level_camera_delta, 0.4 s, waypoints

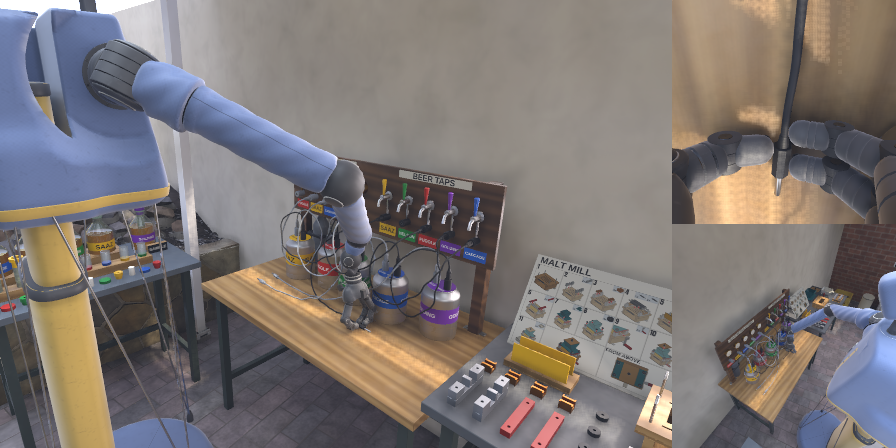R 103 840 1367, 15 98 -10, 72 -4 69, 11, tips 0 -20 159, 15 13 159, -15 15 160. Base. Camera 845, 1 31 95, 100 -2 0

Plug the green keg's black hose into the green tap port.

R500502499500500500498t500499500i500494501m500500500 B500500500
